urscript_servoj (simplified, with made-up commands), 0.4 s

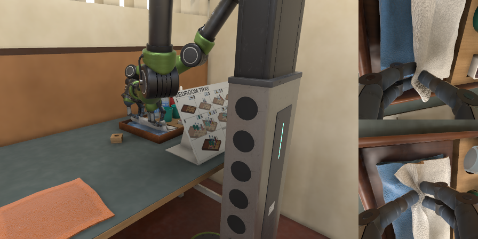R joints -15 27 53 21 -76 101, 599 -84 70, 0 -32 -95, 0 -95 32, 1, tips 0 -7 141, 12 10 145, -12 11 145. L joints -25 2 81 59 -64 96, 430 -84 70, 0 -33 -95, -1 -95 33, 0, tips 0 8 142, 12 -8 144, -12 -9 145. Torso joints 773. Base. Camera -375 678 448, 63 -71 -31, -75 -66 0
right: servoj([-0.2683, 0.4737, 0.9323, 0.3674, -1.3240, 1.7601])
right: rq_move(254)
right: set_thumb([0.000, -0.007, 0.141])
right: set_index([0.012, 0.010, 0.145])
right: set_middle([-0.012, 0.011, 0.145])
left: servoj([-0.4446, 0.0336, 1.4052, 1.0327, -1.1224, 1.6800])
left: rq_move(255)
left: set_thumb([0.000, 0.008, 0.142])
left: set_index([0.012, -0.008, 0.144])
left: set_middle([-0.012, -0.009, 0.145])
set_torso([0.773])
set_base([0.000, 0.000, 0.0000])

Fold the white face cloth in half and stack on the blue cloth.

right: servoj([-0.2598, 0.4874, 0.8606, 0.4744, -1.2572, 1.6989])
right: set_thumb([0.000, 0.006, 0.135])
right: set_index([0.012, -0.003, 0.139])
right: set_middle([-0.012, -0.002, 0.139])
left: servoj([-0.4458, 0.0372, 1.3907, 0.9328, -1.1275, 1.7148])
left: set_thumb([0.000, -0.007, 0.134])
left: set_index([0.012, 0.004, 0.139])
left: set_middle([-0.012, 0.004, 0.139])
set_base([0.000, 0.000, -0.0001])
